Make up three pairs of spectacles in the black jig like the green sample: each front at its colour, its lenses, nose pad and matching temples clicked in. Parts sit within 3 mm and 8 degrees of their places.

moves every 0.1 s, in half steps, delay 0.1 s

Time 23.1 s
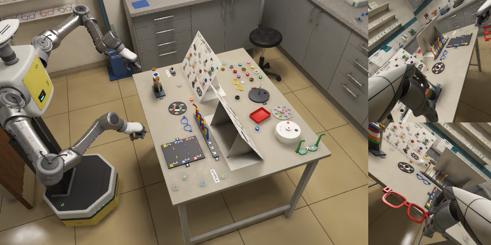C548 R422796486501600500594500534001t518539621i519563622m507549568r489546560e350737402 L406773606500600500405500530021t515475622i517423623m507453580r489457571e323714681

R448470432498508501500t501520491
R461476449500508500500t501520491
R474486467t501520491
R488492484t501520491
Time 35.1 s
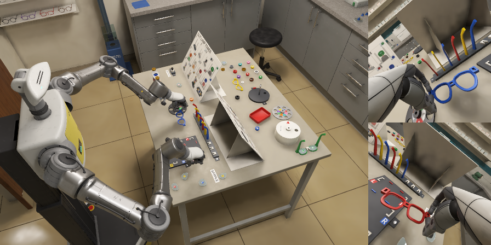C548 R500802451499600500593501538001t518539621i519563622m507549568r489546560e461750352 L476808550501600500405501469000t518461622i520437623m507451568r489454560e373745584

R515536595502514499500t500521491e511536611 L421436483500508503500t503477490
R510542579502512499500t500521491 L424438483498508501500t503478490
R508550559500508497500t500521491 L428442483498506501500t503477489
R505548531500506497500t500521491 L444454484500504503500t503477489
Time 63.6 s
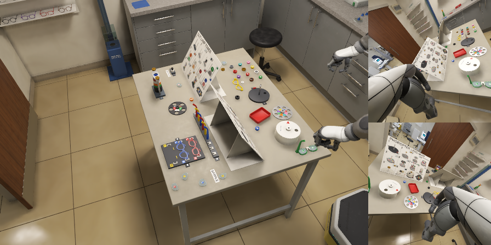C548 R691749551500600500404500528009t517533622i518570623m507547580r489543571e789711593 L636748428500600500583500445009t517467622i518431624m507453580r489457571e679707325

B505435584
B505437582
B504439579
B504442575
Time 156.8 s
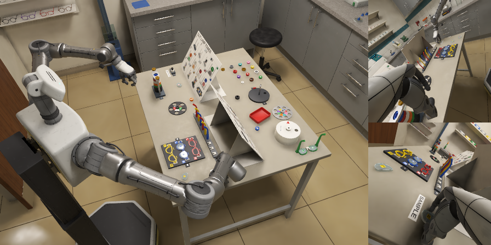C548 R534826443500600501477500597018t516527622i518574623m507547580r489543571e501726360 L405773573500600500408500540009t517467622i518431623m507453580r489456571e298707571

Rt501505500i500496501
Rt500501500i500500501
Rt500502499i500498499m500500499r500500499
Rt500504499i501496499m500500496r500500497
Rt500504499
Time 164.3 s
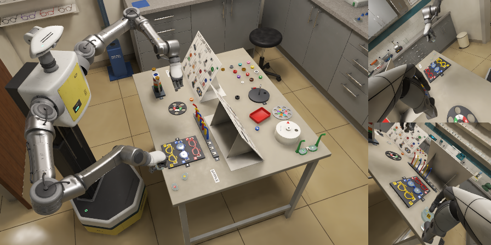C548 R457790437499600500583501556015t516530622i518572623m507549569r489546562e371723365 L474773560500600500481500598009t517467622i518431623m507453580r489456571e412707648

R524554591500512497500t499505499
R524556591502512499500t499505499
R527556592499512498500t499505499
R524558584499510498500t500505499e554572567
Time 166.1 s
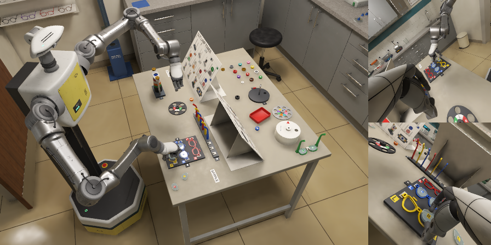C548 R467819471500600500590500544015t516530622i518572623m507549569r489546562e391758389 L474773561500600500481500598009t517467622i518431623m507453580r489456571e412707648

R498498497t500505499
Rt500505499
Rt500505499
Rt500505499
Rt500505499
Rt500505499
R499504498t500505499
R499512498t500505499
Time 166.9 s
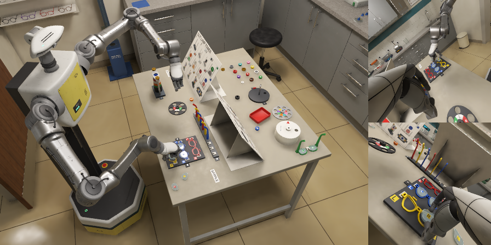C548 R467819471500600500590500544015t516530622i518572623m507549569r489546562e391758388 L474773561500600500481500598009t517467622i518431623m507453580r489456571e412707648

R499516498500500497500t500505499
R499514498t500505499
Rt500505499
Rt500505499
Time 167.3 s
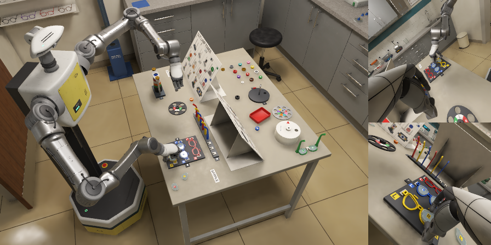C548 R467822471501600500590499544015t516530622i518572623m507549569r489546562e390760389 L474773561500600500481500598009t517467622i518431623m507453580r489456571e412707648

Rt500504499
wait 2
R496502498t500503499i501497499
Rt500501500i500499500
Rt500499500i500501500
hold
Rt500499500i500501500
Rt500498500i500502500
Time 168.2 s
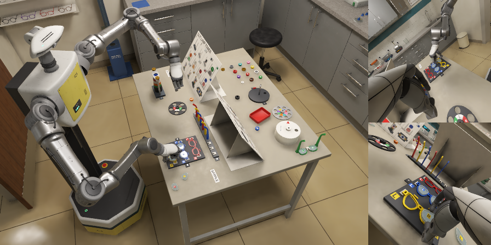C548 R467822471502600500590498544016t516529622i518573623m507549569r489546562e390760389 L474773561500600500481500598009t517467622i518431623m507453580r489456571e412707648

Rt499495500i499505500
hold
Rt499495501m500500501
Rt500499501i500501501m500499502r500499502
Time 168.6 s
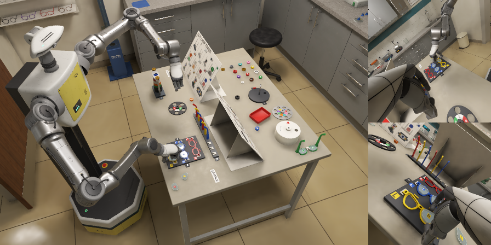C548 R467822471501600500590499544021t516525622i517576623m507549569r489546562e390760389 L474773561500600500481500598009t517467622i518431623m507453580r489456571e412707648

R499496498
R499492498t500501500
R499488498
R497486500m500500503r500499503
R498488501m500500506r500499505
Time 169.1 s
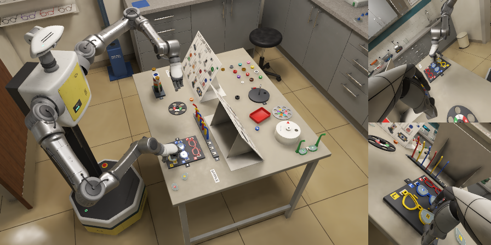C548 R467821470501600500590499544022t515524623i517577624m507548571r489545564e390760389 L474773561500600500481500598009t517467622i518431623m507453580r489456571e412707648

R498492501m500500506r500499505
Rm500500505r500499504
Rm500500503r500499503
Rm500500502
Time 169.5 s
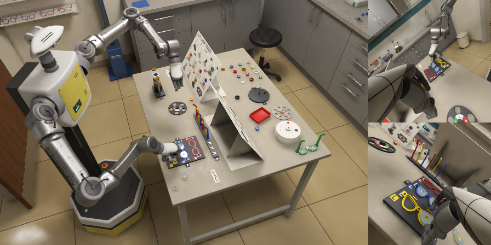C548 R467820471501600500590499544022t515524622i517577624m507547578r489544569e390759389 L474773561500600500481500598009t517467622i518431623m507453580r489456571e412707648

hold
Rm500500501
Rt501503500i500497500
Rt501507500i500494500
Rt502510500i501491500
Rt501504500i501495500
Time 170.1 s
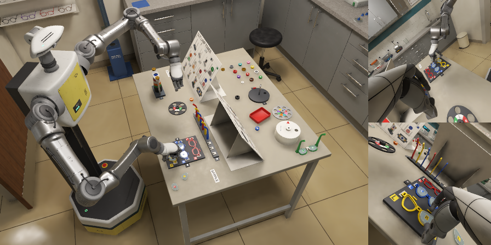C548 R467820471501600500590499544018t516527622i517575624m507547580r489543571e390759389 L474773561500600500481500598009t517467622i518431623m507453580r489456571e412707648

Rt500504499i500496499m500500499r500500499
Rt500502500i500498500m499500500r500500501
Rt501504500i500496500
Rt500502499i500498499r500501500
Rt500501500i500499500m500500501r500501500
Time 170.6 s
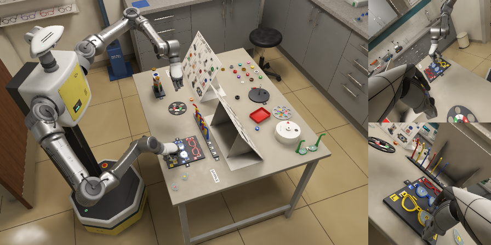C548 R467820471501600500590499544007t517534622i518568624m506547580r489543571e390759389 L474773561500600500481500598009t517467622i518431623m507453580r489456571e412707648

hold
Rt500503500i500497500m500500499r500500499
Rt501505499i501495498m500500496r500500497
Rt500501500i500498500m500500501r500499500
Rm500500502
hold
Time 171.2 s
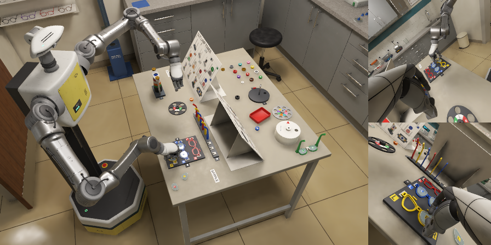C548 R467820471501600500590499544001t518538622i519564623m506547577r489544569e390759389 L474773561500600500481500598009t517467622i518431623m507453580r489456571e412707648

hold
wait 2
R499500498
R499504498
R497510500
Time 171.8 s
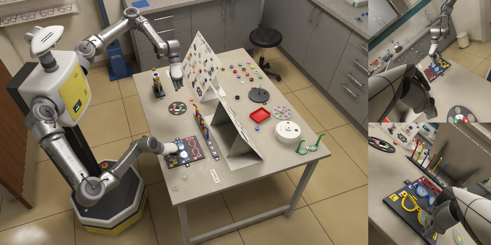C548 R467820471501600500590499544003t517537622i518566624m507547580r489543571e390759389 L474773561500600500481500598009t517467622i518431623m507453580r489456571e412707648

R496512498
R496514498
R496518498i500501501
R496522498t500502500i500498500m500500499
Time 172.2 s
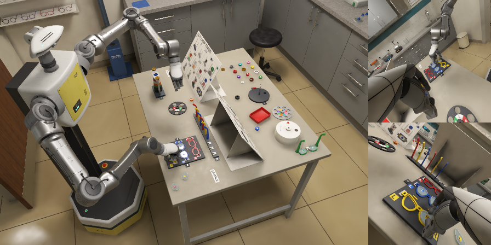C548 R467821471502600500590498544003t517537622i519565623m507547580r489543571e390760389 L474773561500600500481500598009t517467622i518431623m507453580r489456571e412707648

R494526499t500504499i500496499m500500497r500500497
R493528497t500505500m500500496
Rr500500497
R493526497t500504501m500500497r500500497
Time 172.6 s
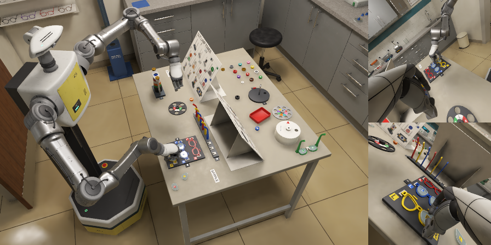C548 R468821471503600501590497544002t518537620i519564621m507547577r489543569e390761389 L474773561500600500481500598009t517467622i518431623m507453580r489456571e412707647

Rm500500497r500500497
hold
Ri500498501m500500497r500501497
hold
R493520497t500503501m500500498 L501502504t499504500i499497500
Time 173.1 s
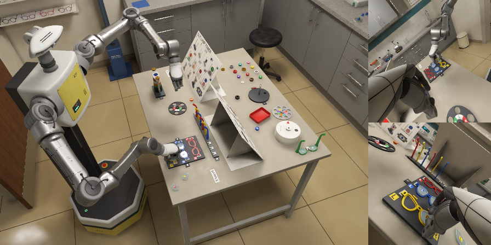C548 R468821471502600501590498544002t518537620i519563621m507547573r489543565e390760389 L474773561500600500481500598009t517467622i518431623m507453580r489456571e412707647

R493504497t499499502i499502502m500500502r500500502 L500508520500496500500t499507500i499493500
R493484497t499494502i499506502m500500505r500499506 L499518543500492500500t498510500i499490500
R494456495t499491501i499509502r500499506 L496530570500488500500t498511500i499490500
R490432480500502500500r500500506e504452475 L494540591500484500500i499493500
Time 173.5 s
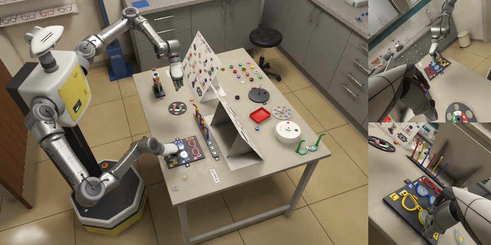C548 R467821470501600500590499544003t517537622i519565622m507546574r490544566e390760389 L475775565500600500479500598019t516474622i517424623m507453580r489456571e409707649

R480430448500506500500t499496500m500500502e484440455 L493544604500482500500
R471438419498508501500m500500504 L497546606502482499500
R468444405500508503500 L498548603502482499500
R470446401501508502500 L498548603502480499500
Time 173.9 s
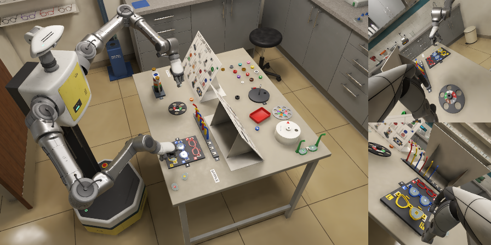C548 R464807461502600500591499541014t516529622i518572623m507546578r489544571e386749380 L474785585500600500467500594030t514481622i516417623m507453580r489456571e399706656

R470446401501508502500 L498548603500480500500
R467446403500508503500 L497548606500482500500
R469448406498508501500 L497548606502482499500e483502507
R472454417498506501500 L498550603503482500500
